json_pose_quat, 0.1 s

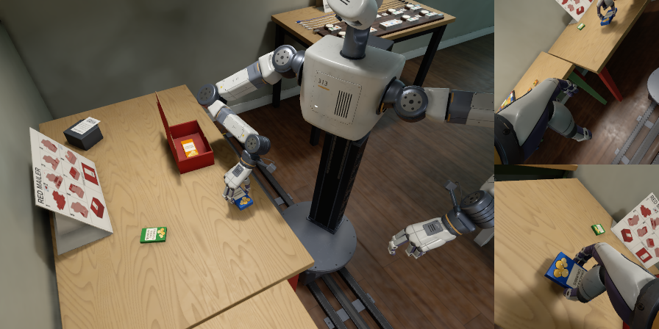R 432 -182 65, 0 0 -100, 96 -27 0, 53, tips 15 8 124, 24 77 125, 7 76 125, -10 40 59, -21 40 53. L 369 403 198, 1 0 -100, -65 76 -1, 85, tips 15 4 124, 24 -97 125, 7 -97 125, -10 -41 66, -22 -39 59. Base. Camera 1040 347 1041, -55 -44 -71, -61 79 -1
{"right": {"position": [0.432, -0.182, 0.065], "rotation": [0.001, 0.796, 0.606, 0.000], "gripper": 0.053, "thumb": [0.015, 0.008, 0.124], "index": [0.024, 0.077, 0.125], "middle": [0.007, 0.076, 0.125], "ring": [-0.010, 0.040, 0.059], "little": [-0.021, 0.040, 0.053]}, "left": {"position": [0.369, 0.403, 0.198], "rotation": [0.003, -0.345, 0.939, -0.004], "gripper": 0.085, "thumb": [0.015, 0.004, 0.124], "index": [0.024, -0.097, 0.125], "middle": [0.007, -0.097, 0.125], "ring": [-0.010, -0.041, 0.066], "little": [-0.022, -0.039, 0.059]}, "base": [0.000, 0.000, 0.000]}

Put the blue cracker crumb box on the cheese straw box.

{"right": {"position": [0.416, -0.236, 0.083], "rotation": [0.002, 0.806, 0.592, 0.000], "gripper": 0.039, "thumb": [0.016, 0.020, 0.124], "index": [0.023, 0.070, 0.124], "middle": [0.007, 0.070, 0.123], "ring": [-0.010, 0.040, 0.058]}, "left": {"position": [0.368, 0.402, 0.198], "rotation": [0.003, -0.345, 0.939, -0.003], "index": [0.024, -0.096, 0.126], "little": [-0.021, -0.039, 0.059]}}
